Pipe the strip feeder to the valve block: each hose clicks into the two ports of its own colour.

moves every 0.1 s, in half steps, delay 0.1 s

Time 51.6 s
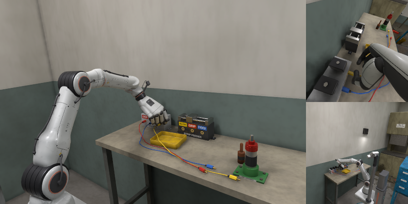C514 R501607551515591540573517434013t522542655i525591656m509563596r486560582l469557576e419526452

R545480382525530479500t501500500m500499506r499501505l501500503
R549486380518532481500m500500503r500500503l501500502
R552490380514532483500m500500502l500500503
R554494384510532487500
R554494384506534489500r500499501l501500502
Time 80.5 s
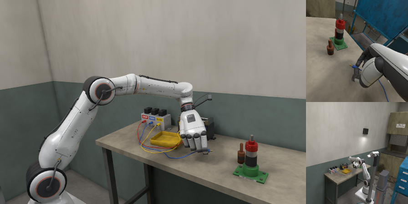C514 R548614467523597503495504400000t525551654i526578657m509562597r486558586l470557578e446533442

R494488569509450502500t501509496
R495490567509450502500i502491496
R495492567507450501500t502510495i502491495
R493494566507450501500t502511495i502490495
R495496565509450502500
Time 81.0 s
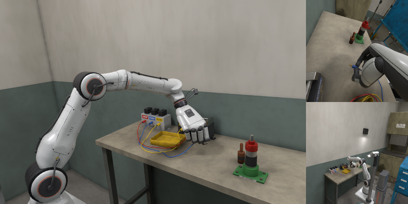C514 R547612487516597518542510410000t525551655i526578657m509562597r486558586l470557578e439528441

R496500560509452502500
R498504554508458499500t502512494i502489494m500501499l500501499
R501508550508464499500
R506510541506474499500t502514494i502488493r500501499
R512510533504484501500
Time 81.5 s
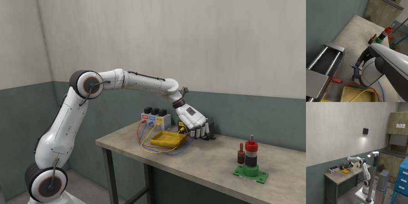C514 R547613503506596527573515434000t525552655i526578657m509563596r486559586l469558577e436526440

R510508523503492500500t502515493i503487492m500500499r500500498l501500499
R505502509
Rt502515492i503485492m500500498r499501498l500500499
Rt502514493i501486492m500500497r499501497l500501498
Rt501511495i499490494m500500496l500501497
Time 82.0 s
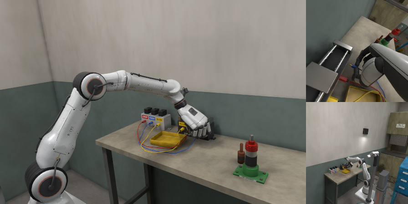C514 R548615507504596529577515438000t525552655i530578657m509563594r486559583l469558576e438528442

Rm500501496r500501497
Rr500502498l500501498
Rt502511494
R503498500502500501500
R508500503
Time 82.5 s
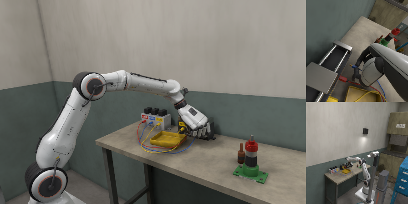C514 R548615507504596529577515438000t525552655i527578657m510564589r486561580l469560572e438528442

R509500505
R506498505
R503498505
R503498505
R503496505
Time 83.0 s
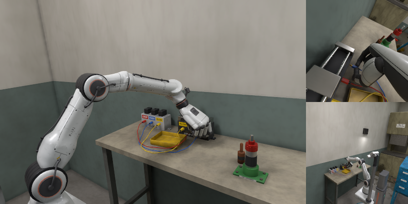C514 R551615509504596529577516438000t525552655i527578657m510564589r486561580l469560572e440530443

R502496504
R500496503
R502494504
R502496504t503513493i502488493r500500499
R502498504t503516492i502485491
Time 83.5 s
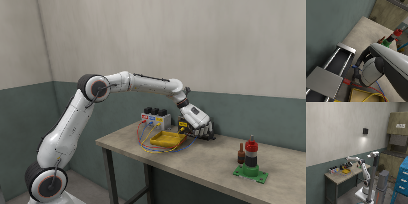C514 R551615510504596529577516438000t524552655i527578657m510564589r486561580l469560572e441531444

R502498504t504518491i503483490
Rt505520489i504481488
Rt505522488i505479487
Rt505523487i505479486
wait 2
R503498505t505526485i505476484
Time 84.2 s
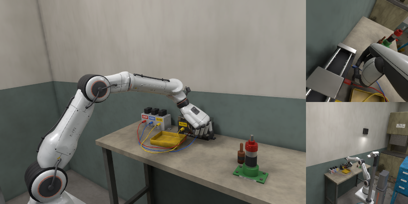C514 R552615510504596529577516438000t524552655i526578657m510564589r486561579l469560572e441531445

R507498508t506527484i506475483
R507500511t506528483
R508498512i506474482
R510498516
R512498517t505527484
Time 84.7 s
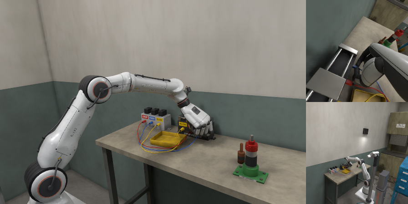C514 R553615511504596529576516438000t523553654i526578657m510564589r486561579l469560572e442532446

R512498517
R510498516
R511498519
R511498519
hold
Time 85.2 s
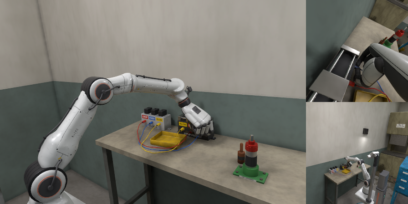C514 R554615513504595529576516437000t519553654i526579657m510564589r486561579l469560572e444534447

hold
hold
R504498508t505514494i503485492
R499498502t501500500i500499500
R497498500t500499500i500501500
R497496500t500498500i500502500
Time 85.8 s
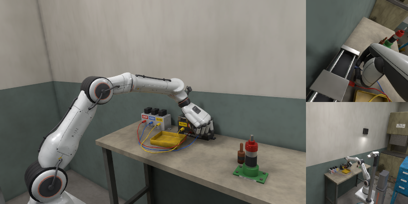C514 R554614513504595530576516437000t519552654i526579658m510564589r486561579l469560572e443534447

R495484496501500498500t500498500i500502500
R492468488504504495500t500497500i500502500
R485454478510512490500t502492500i499509498m500499506r500498505l501498504
R481450469516518487500t503489501i498511499m500499508l500498504
R475450464521524481500t504493500i499508499m499500508r500498510l501497508
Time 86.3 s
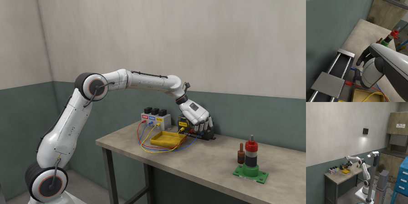C514 R552607511511593535573516434008t520546654i525587657m510563593r486560582l469558574e439529443

R471452462523528477500t503497500m499500508r500498507l501499505
R466458463525530479500m500499507r500500505l500500504
R466464463525530479500m500500503r500500503l500500502
R466468465525532479500t501500500m500500503r500500503l500500502
R465472467523532480500l501500502
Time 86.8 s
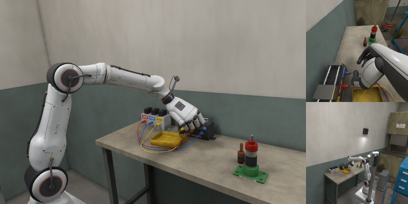C514 R545595501541578547557518420016t524541654i524593657m509562603r486558592l469556582e422518431

R465478470522532482500r500499502l501500502
R467484471521530483500m500500501
R471490475516526487500l501499501
R476492476513520490500
R480490477508514493500
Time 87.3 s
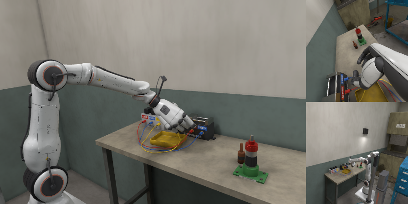C514 R537589494565560546538527411015t524541654i524593657m509562605r486557594l470556584e412514423

R482486478504508498500
R488490486
hold
hold
hold
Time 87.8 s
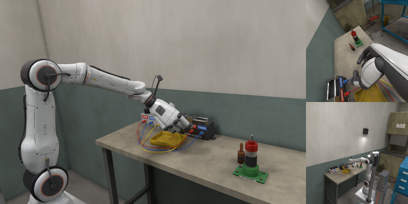C514 R534587490569557545534529411015t524541654i524593657m509562605r486557594l470556584e408514420

R500498500
hold
hold
hold
hold
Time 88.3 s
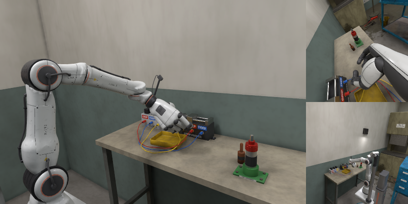C514 R535587490569558545534529410015t524541654i524593657m509562605r486557594l470556584e408514420

hold
hold
hold
hold
hold
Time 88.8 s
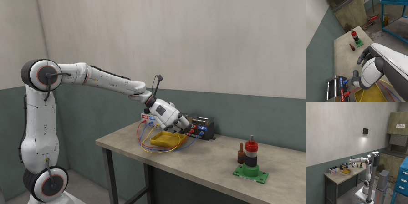C514 R535587490568558545534529410015t524541654i524593657m509562605r486557594l470556584e408514420

done
